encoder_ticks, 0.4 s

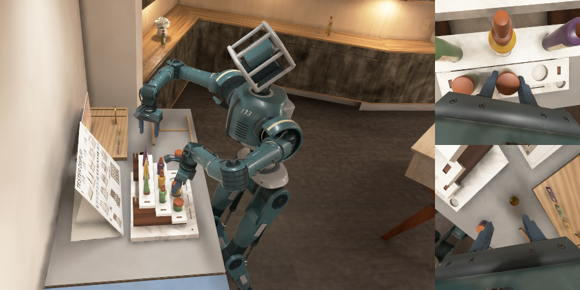R joints 86 60 -83 113 89 -93 3, 420 -257 149, 0 0 -100, 77 -64 0, 62. L joints 96 31 -112 121 68 -63 63, 397 55 77, 26 -16 -95, -56 -83 -1, 41. Torso joints 437. Base. Camera 860 1216 1188, -39 -72 -58, -91 41 10
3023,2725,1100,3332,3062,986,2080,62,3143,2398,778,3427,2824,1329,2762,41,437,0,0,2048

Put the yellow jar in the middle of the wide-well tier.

3023,2725,1100,3332,3062,986,2080,62,3133,2396,770,3429,2802,1330,2772,31,437,0,0,2048
